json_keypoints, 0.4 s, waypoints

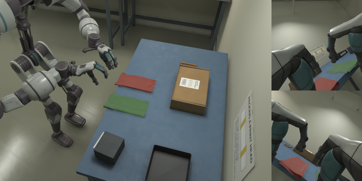R 504 44 941, 71 31 -64, 58 25 77, 74, tips 11 -26 146, 30 68 155, 6 68 155. L 505 140 944, 70 -30 -65, -60 24 -76, 74, tips 10 26 145, 30 -68 155, 6 -68 154. Base. Camera 1166 -794 1939, -32 60 -74, 89 46 0
{"right": {"points": [418.6, 7.0, 1017.2, 476.1, 31.9, 904.5, 531.0, 55.7, 977.0], "thumb": [10.7, -26.2, 145.6], "index": [29.9, 68.3, 154.8], "middle": [5.5, 68.3, 154.6]}, "left": {"points": [420.7, 176.3, 1021.4, 476.4, 151.7, 907.8, 533.0, 128.7, 979.6], "thumb": [9.9, 26.5, 145.3], "index": [30.1, -68.1, 154.7], "middle": [5.9, -68.4, 154.5]}, "base": [0.0, 0.0, 0.000]}

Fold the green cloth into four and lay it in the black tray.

{"right": {"points": [418.6, 7.2, 1017.2, 476.1, 32.0, 904.5, 531.0, 55.9, 977.0], "thumb": [10.8, -26.5, 146.0], "index": [30.3, 67.8, 154.5], "middle": [5.6, 68.2, 154.7]}, "left": {"points": [420.7, 176.4, 1021.4, 476.5, 151.9, 907.8, 532.9, 128.9, 979.5], "thumb": [9.4, 26.2, 145.3], "index": [29.4, -67.9, 154.4], "middle": [6.2, -68.0, 154.4]}, "base": [22.1, -68.3, 0.048]}
